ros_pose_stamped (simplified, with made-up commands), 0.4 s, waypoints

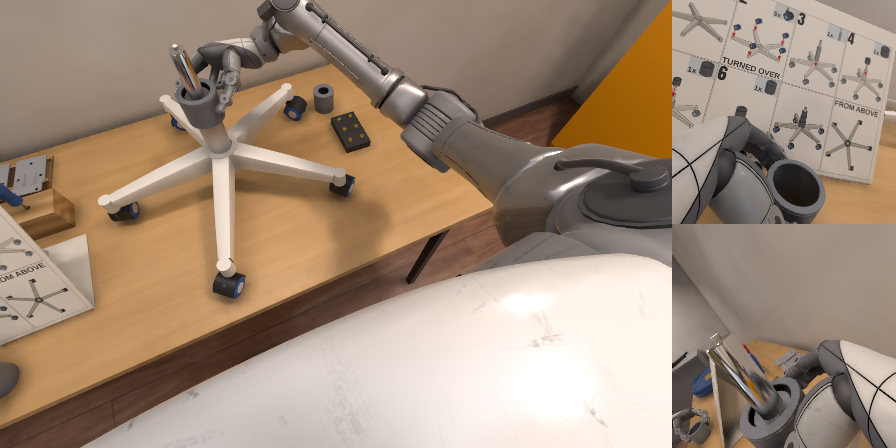R 676 -15 257, -54 72 -43, 80 60 -1, 67, tips 12 9 134, 25 91 135, 7 93 135, -11 47 60. L 416 544 44, 17 -77 -61, -98 -22 0, 59, tips 12 -13 134, 25 -89 135, 7 -88 135, -11 -83 132. Base. Camera 112 -26 696, 42 -21 -88, -44 -90 0
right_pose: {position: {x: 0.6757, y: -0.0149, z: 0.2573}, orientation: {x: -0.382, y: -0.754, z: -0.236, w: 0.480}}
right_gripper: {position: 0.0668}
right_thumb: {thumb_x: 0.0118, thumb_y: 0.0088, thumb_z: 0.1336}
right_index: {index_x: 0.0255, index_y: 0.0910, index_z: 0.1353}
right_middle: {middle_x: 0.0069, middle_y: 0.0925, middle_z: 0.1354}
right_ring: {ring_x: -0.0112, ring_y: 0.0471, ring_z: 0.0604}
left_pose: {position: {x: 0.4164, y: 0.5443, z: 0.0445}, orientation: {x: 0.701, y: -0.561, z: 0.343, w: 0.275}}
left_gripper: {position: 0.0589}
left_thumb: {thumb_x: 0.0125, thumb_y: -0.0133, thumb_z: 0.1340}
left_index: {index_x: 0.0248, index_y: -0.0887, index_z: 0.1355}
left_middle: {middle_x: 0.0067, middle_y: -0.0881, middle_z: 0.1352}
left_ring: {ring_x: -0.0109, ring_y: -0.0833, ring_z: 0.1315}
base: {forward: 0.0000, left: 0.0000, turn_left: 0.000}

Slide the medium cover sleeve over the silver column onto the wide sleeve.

right_pose: {position: {x: 0.6752, y: -0.0141, z: 0.2204}, orientation: {x: -0.382, y: -0.754, z: -0.236, w: 0.480}}
right_gripper: {position: 0.0519}
right_thumb: {thumb_x: 0.0118, thumb_y: 0.0328, thumb_z: 0.1306}
right_index: {index_x: 0.0255, index_y: 0.0790, index_z: 0.1344}
right_middle: {middle_x: 0.0069, middle_y: 0.0812, middle_z: 0.1341}
right_ring: {ring_x: -0.0112, ring_y: 0.0465, ring_z: 0.0603}
left_gripper: {position: 0.0439}
left_thumb: {thumb_x: 0.0135, thumb_y: -0.0353, thumb_z: 0.1310}
left_index: {index_x: 0.0237, index_y: -0.0745, index_z: 0.1334}
left_middle: {middle_x: 0.0066, middle_y: -0.0810, middle_z: 0.1342}
left_ring: {ring_x: -0.0109, ring_y: -0.0834, ring_z: 0.1314}
base: {forward: 0.0000, left: -0.0001, turn_left: 0.000}
